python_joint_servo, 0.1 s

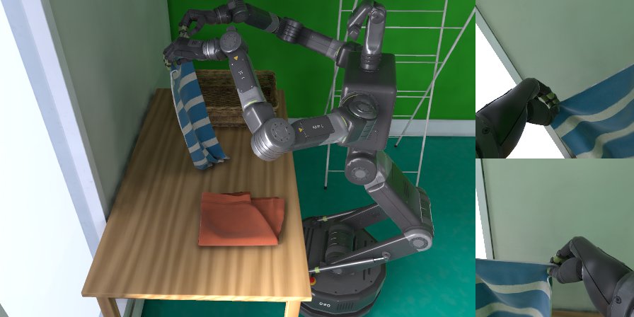R joints 102 20 -67 73 55 -46 68, 672 30 521, 41 65 -64, 86 -4 51, 0, tips 16 38 125, 22 50 126, 3 46 124, -13 47 122, -27 49 110. L joints 105 50 -64 98 46 -71 58, 616 251 522, 62 -10 -78, -78 -16 -61, 0, tips 15 -47 121, 20 -62 126, 4 -58 125, -12 -52 122, -28 -54 109. Torso joints 271. Base. Camera 99 1342 1080, 21 -75 -62, -96 -27 0
right.servo_j([1.785, 0.343, -1.172, 1.279, 0.966, -0.797, 1.183])
right.gripper.move(0.000)
right.move_thumb(0.016, 0.038, 0.125)
right.move_index(0.022, 0.050, 0.126)
right.move_middle(0.003, 0.046, 0.124)
right.move_ring(-0.013, 0.047, 0.122)
right.move_little(-0.027, 0.049, 0.110)
left.servo_j([1.827, 0.864, -1.124, 1.712, 0.810, -1.239, 1.010])
left.gripper.move(0.000)
left.move_thumb(0.015, -0.047, 0.121)
left.move_index(0.020, -0.062, 0.126)
left.move_middle(0.004, -0.058, 0.125)
left.move_ring(-0.012, -0.052, 0.122)
left.move_little(-0.028, -0.054, 0.109)
torso.move(0.271)
base.move(0.000, 0.000, 0.000)

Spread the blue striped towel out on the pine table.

right.servo_j([1.813, 0.285, -1.162, 1.164, 0.973, -0.769, 1.142])
right.move_thumb(0.019, 0.073, 0.107)
right.move_index(0.019, 0.029, 0.115)
right.move_middle(0.005, 0.040, 0.120)
left.servo_j([1.841, 0.830, -1.119, 1.640, 0.773, -1.207, 0.988])
left.move_thumb(0.019, -0.067, 0.110)
left.move_index(0.020, -0.042, 0.119)
left.move_middle(0.005, -0.049, 0.121)
